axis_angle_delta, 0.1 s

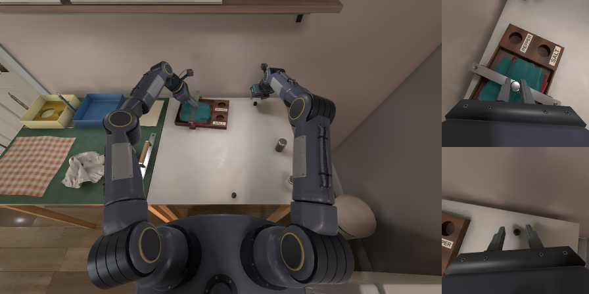R 788 -191 64, 48 13 -87, 26 -96 0, 44. L 721 130 78, 12 -49 -86, -97 -25 0, 20. Base. Head 0 57. Camera 45 0 716, 54 0 -84, 0 -100 0

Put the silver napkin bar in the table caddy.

right position: 0.0 0.0 0.0
left position: 0.0 0.0 -2.1; gripper: 0.0
base: 0.0 0.0 0.0
head: 0.1 -0.1
